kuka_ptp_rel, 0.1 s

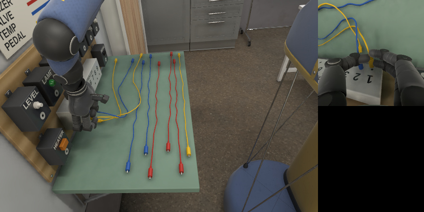R joints 103 2 -124 82 -71 6 85, 847 21 894, 13 -25 -96, 13 96 -23, 1, tips 0 -14 158, 15 4 159, -15 16 161. Torso joints 736. Base. Camera 534 523 1410, 10 -73 -67, -99 -4 -9

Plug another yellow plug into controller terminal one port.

PTP_REL {A1 -0.12, A2 -0.18, A3 -0.06, A4 -0.75, A5 0.01, A6 0.19, A7 -0.50}
GRIP(0.0)
